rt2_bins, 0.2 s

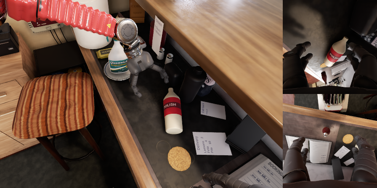R 441 -59 235, -1 0 -100, -1 100 0, 126, tips 18 -74 147, 18 74 147, -18 74 147, -18 -74 147. L 604 349 90, 23 -42 -88, 89 -26 36, 101, tips 19 58 147, 18 -59 147, -18 -59 147, -18 59 147. Camera 312 65 584, 38 44 -81, 79 -61 4

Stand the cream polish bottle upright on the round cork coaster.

0 128 128 128 128 128 128 0 128 128 128 128 128 128 128 128 128 128 128 128 112 101 129 132 122 109 78 128 126 128 128 132 128 128 132 128 128 124 128
